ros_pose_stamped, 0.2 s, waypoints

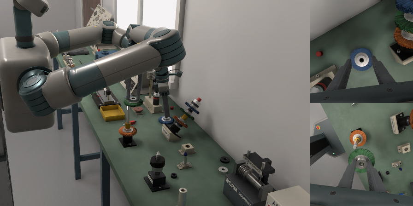R 451 -58 1090, -9 -15 -98, 87 -49 0, 31. L 689 118 905, 17 -6 -98, -34 -94 0, 56. Base. Camera -14 -1385 1730, 35 83 -43, 93 -37 5
right_pose: {position: {x: 0.4509, y: -0.0580, z: 1.0897}, orientation: {x: 0.861, y: 0.501, z: -0.077, w: 0.045}}
right_gripper: {position: 0.0305}
left_pose: {position: {x: 0.6889, y: 0.1180, z: 0.9052}, orientation: {x: 0.981, y: -0.171, z: 0.088, w: 0.014}}
left_gripper: {position: 0.0565}
base: {forward: 0.0000, left: 0.0000, turn_left: 0.000}

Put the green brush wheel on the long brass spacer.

right_pose: {position: {x: 0.4436, y: -0.0218, z: 1.0839}, orientation: {x: 0.861, y: 0.501, z: -0.076, w: 0.043}}
right_gripper: {position: 0.0009}
left_pose: {position: {x: 0.6890, y: 0.1185, z: 0.9051}, orientation: {x: 0.981, y: -0.171, z: 0.088, w: 0.014}}
